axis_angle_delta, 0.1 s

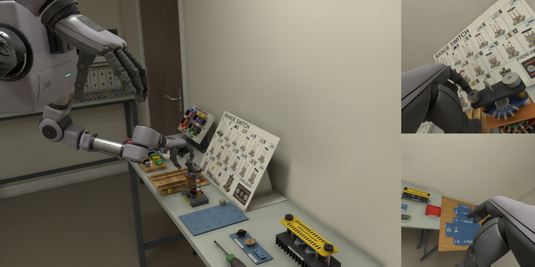R 325 -310 599, 0 0 -100, 100 0 0, 96, tips 15 -12 123, 26 105 124, 5 106 125, -16 106 122, -40 102 103. L 337 419 144, 24 25 -94, -65 -68 -34, 27, tips 15 -18 124, 23 -78 126, 5 -43 75, -11 -40 66, -27 -37 59. Base. Camera 550 -955 752, -10 94 -33, 100 9 -4

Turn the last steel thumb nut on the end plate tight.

right position: 0.0 0.0 0.0
left position: 0.9 -0.5 0.0; gripper: 2.6; thumb: 0.0 0.0 0.0; index: -0.1 0.3 -0.1; middle: 0.0 0.0 0.0; ring: 0.0 0.0 0.0; little: 0.0 0.0 0.0
base: 0.0 0.0 0.0
